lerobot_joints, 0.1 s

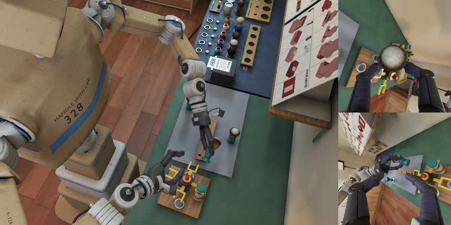R joints 88 49 -108 119 -6 -11 -124, 444 -61 303, 44 80 -41, 22 -54 -81, 48, tips 0 -33 146, 0 32 147. L joints 58 36 -74 93 -25 -11 -114, 522 61 205, 50 -70 -51, 29 -42 86, 27, tips 0 20 146, 0 -23 146. Torso joints 594. Base. Camera 506 -417 1151, -16 52 -84, 95 33 2
{"right_j1.pos": 87.9, "right_j2.pos": 48.6, "right_j3.pos": -107.7, "right_j4.pos": 118.6, "right_j5.pos": -6.3, "right_j6.pos": -11.0, "right_j7.pos": -123.9, "right_grip.pos": 38, "right_thumb_x.pos": 0.0, "right_thumb_y.pos": -32.7, "right_thumb_z.pos": 145.8, "right_index_x.pos": 0.0, "right_index_y.pos": 32.0, "right_index_z.pos": 146.7, "left_j1.pos": 57.9, "left_j2.pos": 36.0, "left_j3.pos": -74.0, "left_j4.pos": 92.8, "left_j5.pos": -25.5, "left_j6.pos": -10.9, "left_j7.pos": -114.4, "left_grip.pos": 21, "left_thumb_x.pos": 0.0, "left_thumb_y.pos": 20.2, "left_thumb_z.pos": 146.1, "left_index_x.pos": 0.0, "left_index_y.pos": -23.0, "left_index_z.pos": 146.3, "t1.pos": 593.7, "forward.pos": 0.0, "left.pos": 0.0, "turn_left.pos": 0.0}

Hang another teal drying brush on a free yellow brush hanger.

{"right_j1.pos": 85.5, "right_j2.pos": 51.0, "right_j3.pos": -107.0, "right_j4.pos": 118.0, "right_j5.pos": -2.2, "right_j6.pos": -4.9, "right_j7.pos": -125.7, "right_grip.pos": 38, "right_thumb_x.pos": 0.0, "right_thumb_y.pos": -32.8, "right_thumb_z.pos": 145.8, "right_index_x.pos": 0.0, "right_index_y.pos": 32.0, "right_index_z.pos": 146.7, "left_j1.pos": 55.3, "left_j2.pos": 37.1, "left_j3.pos": -69.3, "left_j4.pos": 90.5, "left_j5.pos": -25.7, "left_j6.pos": 4.8, "left_j7.pos": -106.4, "left_grip.pos": 9, "left_thumb_x.pos": 0.0, "left_thumb_y.pos": 10.8, "left_thumb_z.pos": 143.2, "left_index_x.pos": 0.0, "left_index_y.pos": -9.3, "left_index_z.pos": 142.4, "t1.pos": 593.8, "forward.pos": 0.0, "left.pos": 0.0, "turn_left.pos": 0.0}
